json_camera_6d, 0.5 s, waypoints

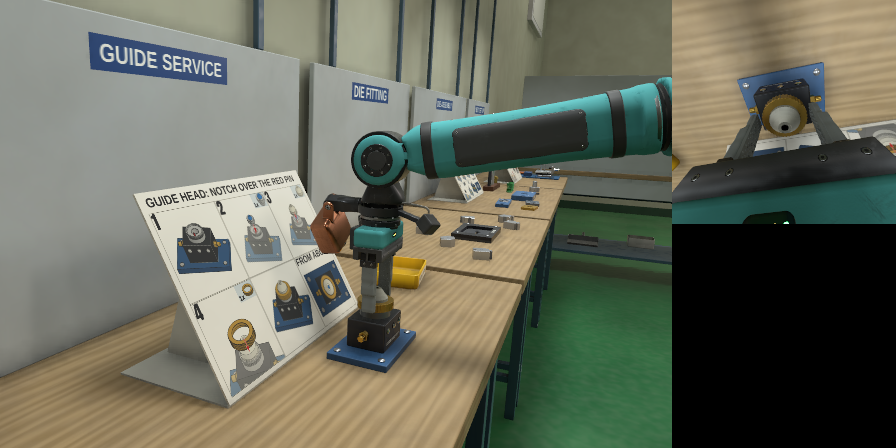R 66 119 841, -3 98 19, -40 17 -90, 67. Camera 368, 3 -98 -20
{"arm": {"position": [0.066, 0.119, 0.841], "rotation": [0.918, 0.101, -0.384, -0.396, 0.166, -0.903], "gripper": 0.067}}

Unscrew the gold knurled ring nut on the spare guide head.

{"arm": {"position": [0.066, 0.119, 0.841], "rotation": [0.004, 0.196, -0.981, -1.000, -0.025, -0.009], "gripper": 0.067}}
